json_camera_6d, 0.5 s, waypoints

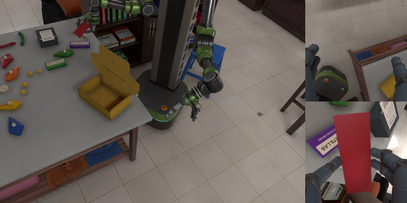R -473 -499 1654, -72 36 60, -66 -62 -42, 48, tips 0 -33 145, 12 32 147, -12 32 146. L 140 75 1206, -32 75 59, -91 -8 -40, 126, tips 0 75 146, 12 -74 147, -12 -74 147. Base. Camera 1886, 9 -63 -77
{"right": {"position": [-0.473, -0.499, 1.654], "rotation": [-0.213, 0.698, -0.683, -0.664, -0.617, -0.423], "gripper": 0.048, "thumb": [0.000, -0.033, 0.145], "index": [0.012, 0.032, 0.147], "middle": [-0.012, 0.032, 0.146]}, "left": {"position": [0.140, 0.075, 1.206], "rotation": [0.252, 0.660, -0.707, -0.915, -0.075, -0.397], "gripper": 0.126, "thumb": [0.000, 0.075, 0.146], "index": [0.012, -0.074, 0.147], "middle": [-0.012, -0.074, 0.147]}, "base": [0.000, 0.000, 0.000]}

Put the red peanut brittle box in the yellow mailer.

{"right": {"position": [-0.472, -0.499, 1.654], "rotation": [-0.213, 0.699, -0.683, -0.665, -0.616, -0.423], "gripper": 0.033, "thumb": [0.000, -0.023, 0.143], "index": [0.012, 0.022, 0.145], "middle": [-0.012, 0.022, 0.145]}, "left": {"position": [0.140, 0.076, 1.206], "rotation": [0.253, 0.660, -0.708, -0.915, -0.075, -0.397], "gripper": 0.126, "thumb": [0.000, 0.075, 0.146], "index": [0.012, -0.073, 0.147], "middle": [-0.012, -0.074, 0.146]}, "base": [-0.033, -0.108, 0.288]}
